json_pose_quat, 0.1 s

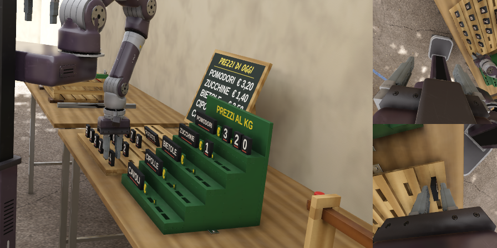R 232 -213 54, 1 0 -100, -70 71 0, 28. L 318 147 454, 0 0 -100, 0 -100 0, 94. Base. Camera -1201 -1001 545, 91 34 -22, 37 -92 9
{"right": {"position": [0.232, -0.213, 0.054], "rotation": [0.002, -0.381, 0.925, -0.002], "gripper": 0.028}, "left": {"position": [0.318, 0.147, 0.454], "rotation": [0.000, -1.000, 0.000, 0.001], "gripper": 0.094}, "base": [0.000, 0.000, 0.000]}

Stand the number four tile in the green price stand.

{"right": {"gripper": 0.000}}
